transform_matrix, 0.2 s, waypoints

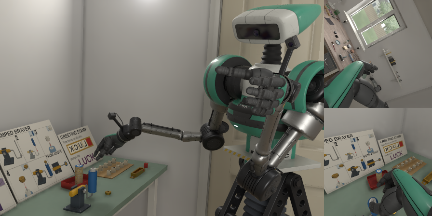R 383 -581 185, 62 -8 -78, -14 -99 -2, 26, tips 15 18 124, 15 75 126, 6 43 74, -10 40 66, -21 40 59. L 475 420 609, 98 -9 15, -11 -98 14, 96, tips 15 12 123, 21 -106 124, 4 -106 125, -13 -107 122, -28 -104 102. Base. Camera 945 1005 658, -47 -87 -15, -88 47 5
right matrix: 0.772 -0.141 0.620 0.383 -0.119 -0.990 -0.076 -0.581 0.624 -0.015 -0.781 0.185; gripper: 0.026; thumb: 0.015 0.018 0.124; index: 0.015 0.075 0.126; middle: 0.006 0.043 0.074; ring: -0.010 0.040 0.066; little: -0.021 0.040 0.059
left matrix: -0.135 -0.114 0.984 0.475 0.153 -0.984 -0.093 0.420 0.979 0.138 0.150 0.609; gripper: 0.096; thumb: 0.015 0.012 0.123; index: 0.021 -0.106 0.124; middle: 0.004 -0.106 0.125; ring: -0.013 -0.107 0.122; little: -0.028 -0.104 0.102
base: 0.000 0.000 0.000

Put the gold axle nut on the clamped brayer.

right matrix: 0.772 -0.140 0.619 0.375 -0.119 -0.990 -0.076 -0.583 0.624 -0.015 -0.781 0.195; thumb: 0.015 0.017 0.124; ring: -0.010 0.039 0.066
left matrix: -0.135 -0.114 0.984 0.475 0.153 -0.984 -0.093 0.420 0.979 0.138 0.150 0.608
